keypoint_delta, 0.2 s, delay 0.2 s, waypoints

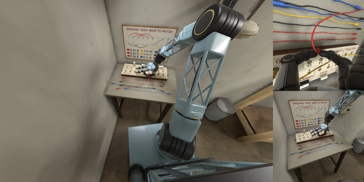R 115 715 735, -37 93 5, -92 -38 11, 3, tips 0 -15 159, 30 127 155, 0 11 161, -30 126 156. Base. Camera 787, 0 81 59, 100 0 0

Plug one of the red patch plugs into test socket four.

R464449529501493439512495422t500514491i500499501m500477484r500501499 B500500500
